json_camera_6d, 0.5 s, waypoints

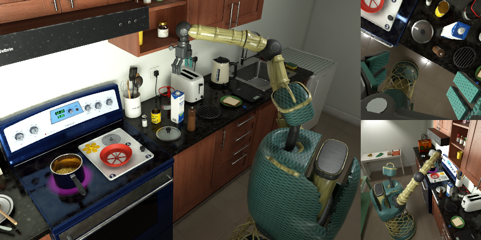R 13 -283 1718, -2 82 57, 56 -46 69, 112. Base. Camera 1224, 2 -82 -57
{"arm": {"position": [0.013, -0.283, 1.718], "rotation": [-0.827, -0.332, 0.454, 0.562, -0.459, 0.688], "gripper": 0.112}, "base": [0.000, 0.000, 0.000]}

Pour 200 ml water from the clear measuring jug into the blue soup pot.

{"arm": {"position": [0.042, -0.270, 1.788], "rotation": [-0.773, -0.377, 0.511, 0.634, -0.423, 0.647], "gripper": 0.112}, "base": [0.000, 0.000, -0.001]}
